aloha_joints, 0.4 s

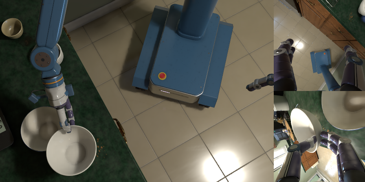R joints 133 25 80 48 -27 88, 744 -317 128, 64 36 -68, -59 -33 -74, 4, tips 0 -11 144, 12 11 146, -12 11 146. L joints 172 7 94 9 -58 76, 570 212 341, 34 -24 -91, -18 -97 19, 126, tips 0 75 145, 12 -74 147, -12 -74 147. Torso joints 739. Camera 850 -65 1068, -28 -8 -96, -27 96 0
[2.997, 0.130, 1.634, 0.152, -1.005, 1.324, 1.00, 0.000, 0.075, 0.145, 0.012, -0.074, 0.147, -0.012, -0.074, 0.147, 2.330, 0.444, 1.388, 0.830, -0.468, 1.538, 0.03, 0.000, -0.011, 0.144, 0.012, 0.011, 0.146, -0.012, 0.011, 0.146, 0.739]

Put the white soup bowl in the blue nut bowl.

[2.999, 0.132, 1.636, 0.150, -1.004, 1.325, 1.00, 0.000, 0.075, 0.145, 0.012, -0.074, 0.147, -0.012, -0.074, 0.147, 2.444, 0.645, 1.367, 0.347, -0.531, 1.849, 0.00, 0.000, 0.007, 0.134, 0.012, -0.003, 0.139, -0.012, -0.003, 0.139, 0.740]
